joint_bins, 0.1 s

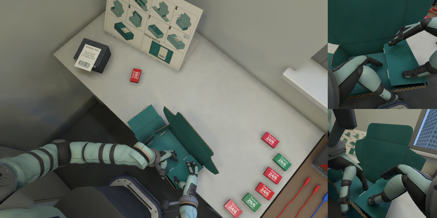R joints 12 39 -44 115 15 -40 83, 406 -75 82, 18 59 -79, 97 4 25, 64, tips 15 2 105, 18 78 107, 3 80 105. L joints 23 14 -43 100 46 -87 102, 384 -30 39, -26 -55 -79, -91 -14 40, 81, tips 14 7 103, 18 -87 105, 5 -99 103. Torso joints 310. Base. Camera 320 -52 1058, 22 19 -96, 68 -73 1

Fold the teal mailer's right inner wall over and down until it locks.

161 139 105 120 174 124 114 203 128 128 128 128 127 128 128 129 128 128 128 128 128 128 128 128 255 128 128 128 128 128 128 128 128 128 128 128 128 128
